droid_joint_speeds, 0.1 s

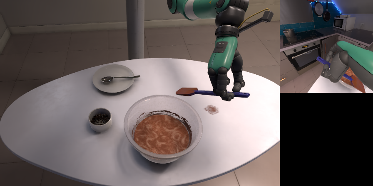R joints 19 47 72 -23 -73 70, 875 -335 290, 53 2 -85, 15 -99 7, 4, tips 27 39 133, 28 71 135, 9 56 79. Camera 1110 -813 787, -57 39 -72, 57 82 0

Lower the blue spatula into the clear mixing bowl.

[0.26, 0.36, -0.70, 0.47, 0.65, -0.39, 1.00, 0.000, 0.000, 0.000, 0.000, 0.000, 0.000, 0.000, 0.000, 0.000]
